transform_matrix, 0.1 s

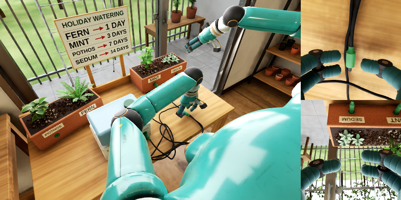R 571 -343 236, 66 7 -75, -10 99 1, 26, tips 0 -22 130, 12 21 131, -12 21 131. L 402 -190 21, 9 -12 -99, -12 98 -13, 26, tips 0 22 129, 12 -21 130, -12 -21 131. Base. Camera 48 233 616, 61 -38 -70, -55 -83 -2
right matrix: -0.745 -0.102 0.659 0.571 -0.073 0.995 0.072 -0.343 -0.663 0.005 -0.749 0.236; gripper: 0.026; thumb: 0.000 -0.022 0.130; index: 0.012 0.021 0.131; middle: -0.012 0.021 0.131
left matrix: -0.989 -0.120 0.088 0.402 -0.130 0.984 -0.121 -0.190 -0.072 -0.131 -0.989 0.021; gripper: 0.026; thumb: 0.000 0.022 0.129; index: 0.012 -0.021 0.130; middle: -0.012 -0.021 0.131
base: 0.000 0.000 0.000

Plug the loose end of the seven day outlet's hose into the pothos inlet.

right matrix: -0.745 -0.102 0.659 0.571 -0.073 0.995 0.071 -0.343 -0.663 0.005 -0.749 0.236
left matrix: -0.988 -0.120 0.092 0.402 -0.133 0.981 -0.139 -0.191 -0.074 -0.150 -0.986 0.007; index: 0.012 -0.021 0.131
